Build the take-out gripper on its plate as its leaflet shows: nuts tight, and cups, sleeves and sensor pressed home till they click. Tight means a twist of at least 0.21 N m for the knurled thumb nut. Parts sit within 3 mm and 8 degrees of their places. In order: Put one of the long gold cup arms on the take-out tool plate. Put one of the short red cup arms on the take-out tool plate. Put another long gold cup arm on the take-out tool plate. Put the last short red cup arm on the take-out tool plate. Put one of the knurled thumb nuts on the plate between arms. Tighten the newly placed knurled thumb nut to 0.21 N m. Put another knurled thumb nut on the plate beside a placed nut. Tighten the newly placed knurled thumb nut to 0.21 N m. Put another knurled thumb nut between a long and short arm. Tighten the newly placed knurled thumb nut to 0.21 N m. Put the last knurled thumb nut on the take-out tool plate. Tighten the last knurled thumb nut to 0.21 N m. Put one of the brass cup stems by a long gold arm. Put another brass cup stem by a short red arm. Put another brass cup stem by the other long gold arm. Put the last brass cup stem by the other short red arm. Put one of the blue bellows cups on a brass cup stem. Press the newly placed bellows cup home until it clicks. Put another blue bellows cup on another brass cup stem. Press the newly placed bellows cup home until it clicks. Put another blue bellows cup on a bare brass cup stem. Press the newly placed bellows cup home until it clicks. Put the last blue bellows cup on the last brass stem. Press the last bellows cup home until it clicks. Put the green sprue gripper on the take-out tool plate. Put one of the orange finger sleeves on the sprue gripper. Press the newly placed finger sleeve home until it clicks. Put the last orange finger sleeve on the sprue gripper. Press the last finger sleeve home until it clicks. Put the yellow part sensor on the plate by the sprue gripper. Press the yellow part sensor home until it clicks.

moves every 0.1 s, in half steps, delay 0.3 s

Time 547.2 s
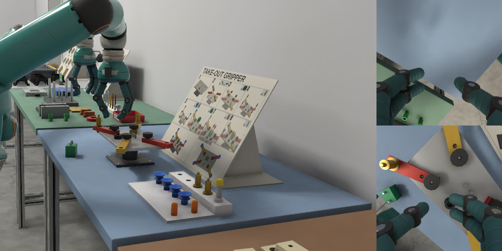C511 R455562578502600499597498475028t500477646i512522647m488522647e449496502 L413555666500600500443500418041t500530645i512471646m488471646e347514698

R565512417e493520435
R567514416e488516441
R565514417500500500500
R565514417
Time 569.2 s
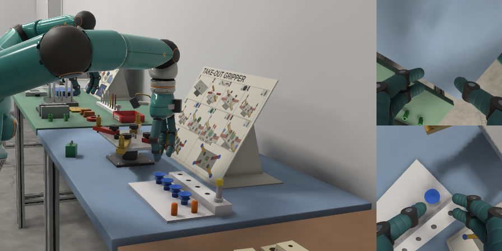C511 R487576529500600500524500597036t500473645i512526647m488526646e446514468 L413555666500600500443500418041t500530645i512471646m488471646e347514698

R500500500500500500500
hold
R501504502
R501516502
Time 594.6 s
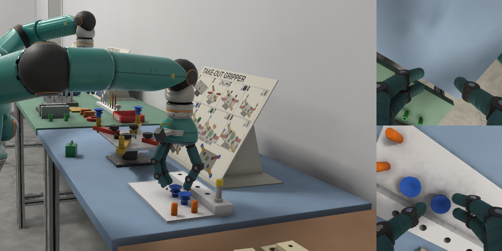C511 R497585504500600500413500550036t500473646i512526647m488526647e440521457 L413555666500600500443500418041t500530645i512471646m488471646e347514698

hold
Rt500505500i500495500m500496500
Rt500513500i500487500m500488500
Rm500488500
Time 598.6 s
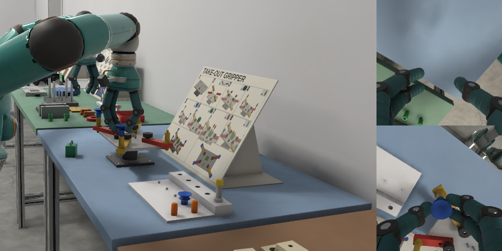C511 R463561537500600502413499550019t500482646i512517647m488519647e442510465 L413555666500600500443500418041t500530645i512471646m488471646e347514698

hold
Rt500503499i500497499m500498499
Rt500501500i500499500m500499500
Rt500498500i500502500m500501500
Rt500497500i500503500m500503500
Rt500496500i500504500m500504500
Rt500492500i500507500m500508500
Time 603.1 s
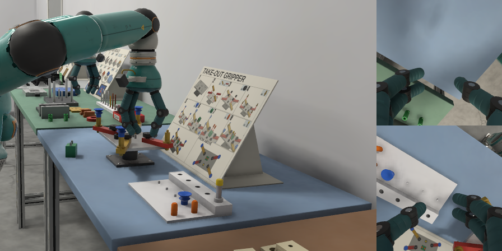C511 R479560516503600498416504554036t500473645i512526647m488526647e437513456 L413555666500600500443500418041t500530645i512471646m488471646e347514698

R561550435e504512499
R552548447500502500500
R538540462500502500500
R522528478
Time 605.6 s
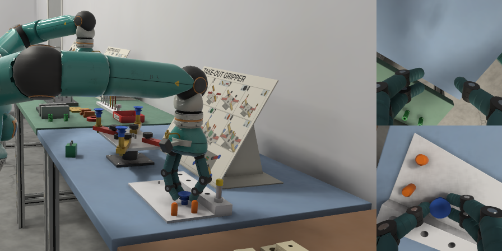C511 R502587492500600500418500558021t500480646i512518647m488518647e439522455 L413555666500600500443500418041t500530645i512471646m488471646e347514698

hold
hold
R500486500
R499470503
R497454516
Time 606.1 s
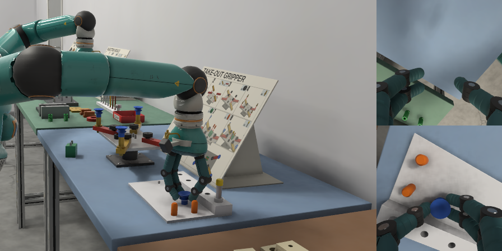C511 R502587492500600500418500558019t500481645i512517647m488517647e439522455 L413555666500600500443500418041t500530645i512471646m488471646e347514698

R494442534
R489438561e515476525
R484440584
R482446597
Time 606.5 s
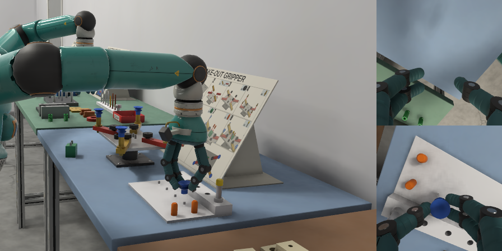C511 R502580495500600500418500558018t500481645i512517647m488516647e439521455 L413555666500600500443500418041t500530645i512471646m488471646e347514698

R481454601501500502500
R481462606
R479466608e531480561
R479470608e529476566
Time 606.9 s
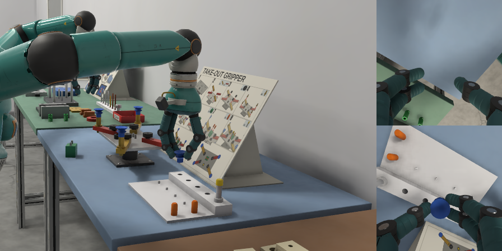C511 R498567515500600500418500558018t500482645i512517647m488516647e444516464 L413555666500600500443500418041t500530645i512471646m488471646e347514698

R479474608e528480571
R480480604e526486571
R482486597e521488569
R486494577
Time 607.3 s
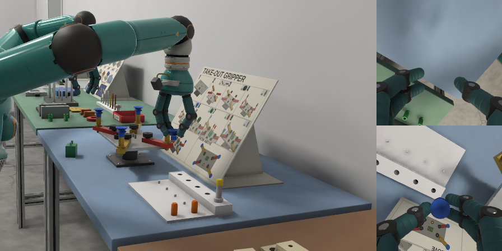C511 R494561535500600500418500558018t500482645i512517647m488516647e449512475 L413555666500600500443500418041t500530645i512471646m488471646e347514698

R489500554
R494502527
R499502509
hold
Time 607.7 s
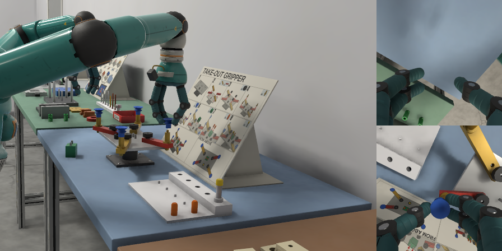C511 R491558554500600500418500558018t500482645i512517647m488516647e454510489 L413555666500600500443500418041t500530645i512471646m488471646e347514698

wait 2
R500502500
R501504502
R501506502
R500508500
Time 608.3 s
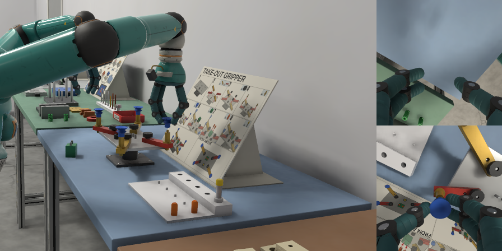C511 R490559556500600500418500558019t500481646i512517647m488517647e455510492 L413555666500600500443500418041t500530645i512471646m488471646e347514698

R500508500
R502508499
R500508500
R500508500
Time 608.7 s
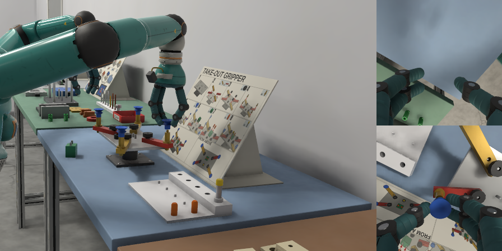C511 R490560556500600500418500558019t500481646i512517647m488517647e455511492 L413555666500600500443500418041t500530645i512471646m488471646e347514698

hold
R500502500498500501500
hold
hold
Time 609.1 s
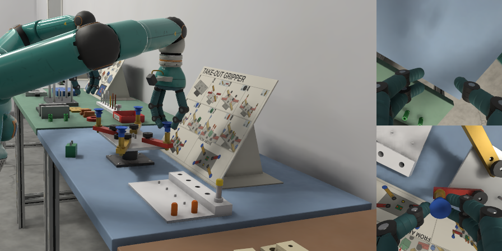C511 R491562556500600500418500558019t500481646i512517647m488517647e455511492 L413555666500600500443500418041t500530645i512471646m488471646e347514698

Rt500505499i500497499m500496499
Rt500502500i500499500m500499500
Rt500499500i500501500m500501500
Rt500498500i500502500m500502500
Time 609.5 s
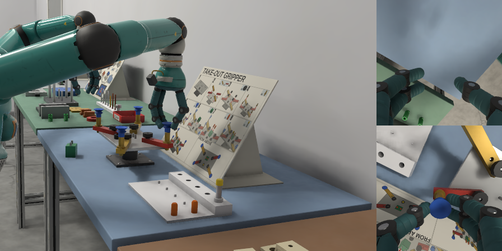C511 R490562556500600499418500558020t500481646i512517647m488517647e455511492 L413555666500600500443500418041t500530645i512471646m488471646e347514698

Rt500497500i500503500m500503500
Rt500496500i500504500m500504500
Rt500494499i500507499m500508499
Rt500496499m500506499
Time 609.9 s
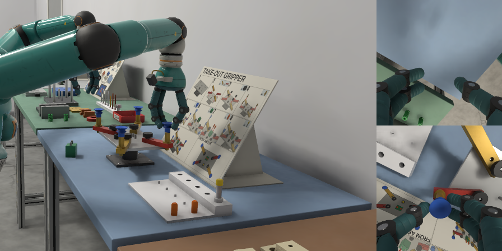C511 R490562556500600499418500558023t500479646i512519647m488518647e455511492 L413555666500600500443500418041t500530645i512471646m488471646e347514698

Ri500504499
Ri500501500
Rt500498500i500502500m500502500
R500492500
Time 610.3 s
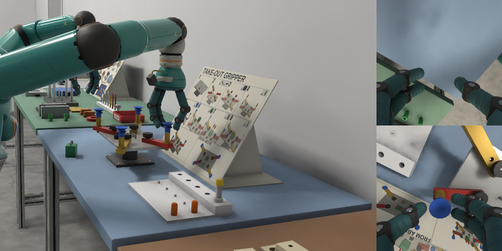C511 R490562556500600499418500558035t500474645i512525647m488525647e455511492 L413555666500600500443500418041t500530645i512471646m488471646e347514698

R500482500499500498500t500499500i500501500
R498478501498500494500
R496480501495500491500
R486486509493500492500
R475494519493500492500
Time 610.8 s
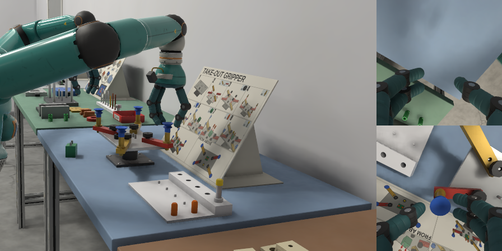C511 R491559556501600499418501558038t500472645i512527647m488527646e455511492 L413555666500600500443500418041t500530645i512471646m488471646e347514698

R470500523
R471504520
R481510513
R493514504e500500500
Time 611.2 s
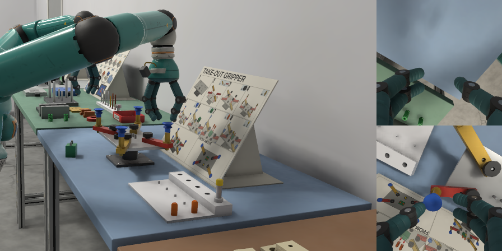C511 R487557559507600495419509558038t500472645i512527647m488527647e454508494 L413555666500600500443500418041t500530645i512471646m488471646e347514698

R500516500e499500496
R499518498
R499522498
R501528497t500500501
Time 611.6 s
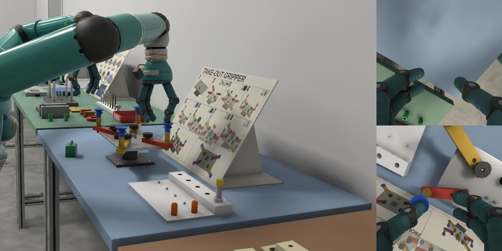C511 R484559561508600495419509558038t500472645i512527647m488527647e454508495 L413555666500600500443500418041t500530645i512471646m488471646e347514698

hold
hold
Rt500500502
hold
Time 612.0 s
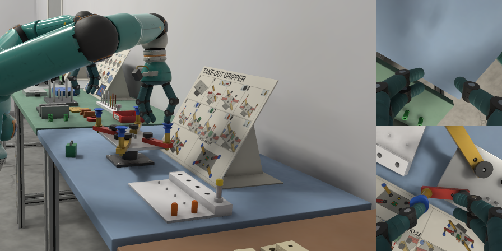C511 R484559561510599495419511558038t500472644i512527647m488527647e454508494 L412555666500600500443500418041t500530645i512471646m488471646e347514698

R499522498
R499508498t500500502
R497494499t500500502
R488490502
R473490509503498501500t500496500i500504500m500504500
R449498519501490502500t500496499
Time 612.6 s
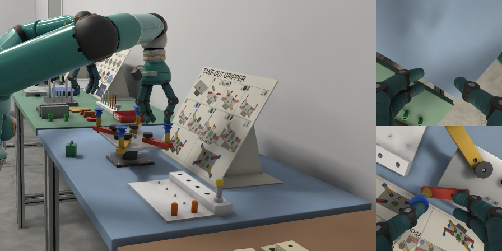C511 R483559561509599494419511557039t500472646i512527647m488527647e454508495 L412555666500600500443500418041t500530645i512471646m488471646e347514698

R432510529501484504500
R419520536501476504500e500494513
R413526536499470504500e502496518
R409526537500468506500e504498524
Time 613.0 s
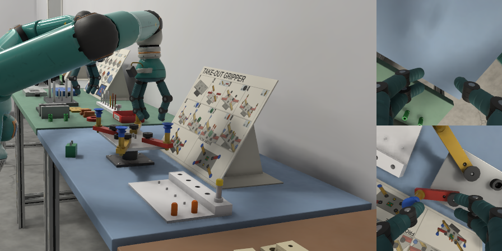C511 R475558564507600495416509554045t500469646i512530647m488530647e454507495 L413555666500600500443500418041t500530645i512471646m488471646e347514698

R408528540500466506500
R410526539502464506500
R409528537502462506500
R409528537502464506500
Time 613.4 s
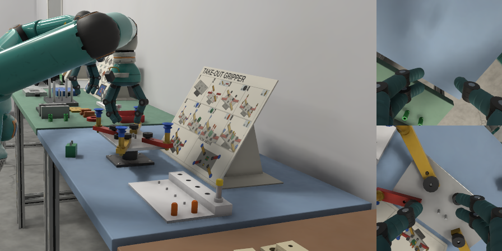C511 R459562571506600496407507537046t500468646i512531647m488531647e454506499 L413555666500600500443500418041t500530645i512471646m488471646e347514698

R410528539502468506500e501502554
R415528537502472506500e500502555
R422524533501478504500e498500551
R439518525503486501500
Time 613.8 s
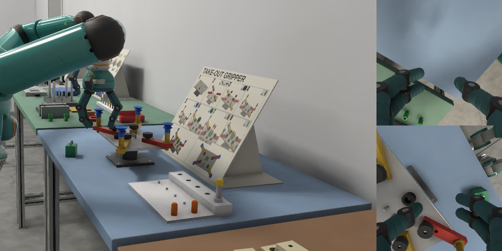C511 R440568579503600498401503511046t500468646i512531647m488531647e456508508 L413555666500600500443500418041t500530645i512471646m488471646e347514698

R455514517503492501500
R478508510
hold
R500500500
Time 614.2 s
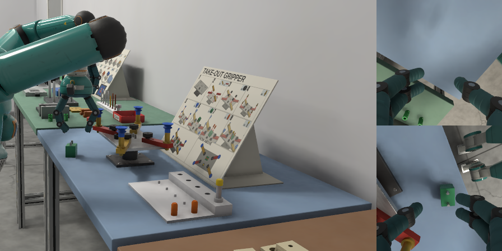C511 R423573585501600500400501495046t500468646i512531647m488531647e455507519 L413555666500600500443500418041t500530645i512471646m488471646e347514698

hold
R500504500t500503500i500497500m500497500
R502522499t500505499
R501542497498498501500t500503500
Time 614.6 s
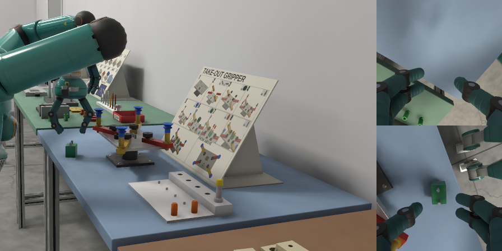C511 R420574587500600500400500493046t500468646i512531647m488531647e455508521 L413555666500600500443500418041t500530645i512471646m488471646e347514698

R501548497t500506498i500496499m500496499
R500546500500500500500t500499500i500499500m500499500
R500536500t500499500
R500524500
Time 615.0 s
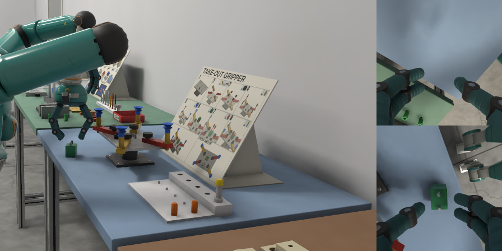C511 R420581586500600500400500492039t500472645i512528646m488528646e456512522 L413555666500600500443500418041t500530645i512471646m488471646e347514698

R500512500i500501500m500501500
hold
hold
Rt500504500i500496500m500496500
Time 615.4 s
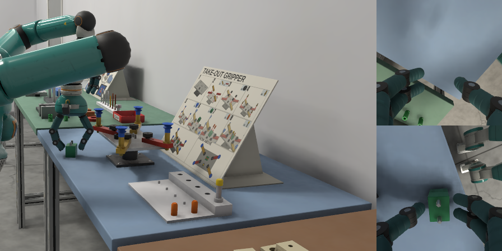C511 R420587586500600500400500492039t500471645i512527646m488528646e457515523 L413555666500600500443500418041t500530645i512471646m488471646e347514698

Rt500511500i500488500m500488500
Rt500511500
Rt500501500i500499500m500499500
Rt500505498i500497498m500497498
Rt500512496i500492497m500492497
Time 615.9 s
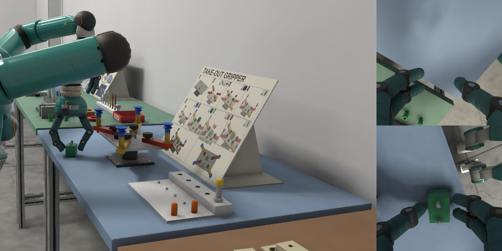C511 R420587586500600500400500492033t500475645i512524646m488524646e457515523 L413555666500600500443500418041t500530645i512471646m488471646e347514698

Rt500516494i500488496m500488496
hold
Rt500515494i500488496m500488496
hold
hold
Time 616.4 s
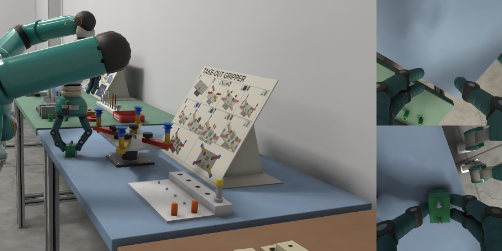C511 R420587586500600500400500492023t500480645i512520646m488520646e457515523 L413555666500600500443500418041t500530645i512471646m488471646e347514698

R502482499
R505464496e494478489
R518448485500496500500e494466468
R533438474500490500500
R553438463500484500500
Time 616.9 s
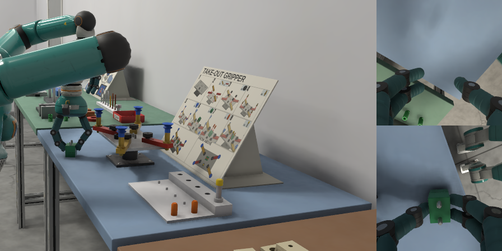C511 R421585586500600500400500492023t500480645i512520646m488520646e457513522 L413555666500600500443500418041t500530645i512471646m488471646e347514698

R569442462500482500500
R581452466501480502500
R590458474500478500500
R596468485500478500500e499506466
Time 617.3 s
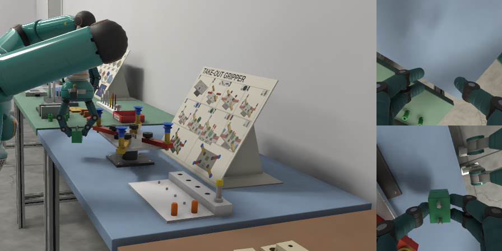C511 R427574581500600500401500486023t500480645i512520646m488520646e456509513 L413555666500600500443500418041t500530645i512471646m488471646e347514698

R598476497500480500500e500504487
R594486510500482500500
R585496520501484497500
R564510521499490498500
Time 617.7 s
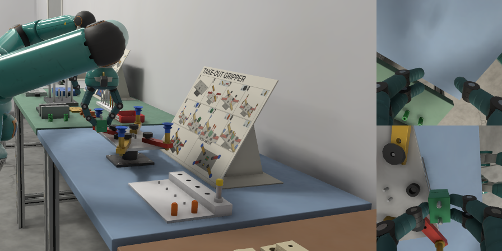C511 R446565576499600501404499471023t500480645i512520646m488520646e456510502 L413555666500600500443500418041t500530645i512471646m488471646e347514698

R542516518499494498500
R518512511
R506506504
hold
